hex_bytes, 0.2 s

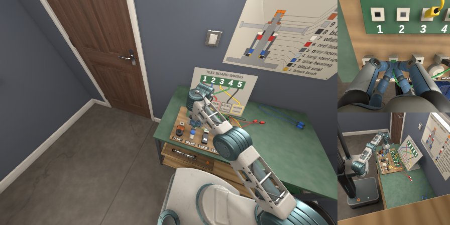R 171 618 392, 2 100 -3, 43 -4 -90, 2, tips 0 -11 155, 10 0 156, 0 10 156, -10 0 155. Base. Head 20 52. Camera 706, 0 79 62, 100 0 0

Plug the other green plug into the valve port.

7FC80D7A8800800800C1080070C80B90E80081880090280C6FD800817800800800800800
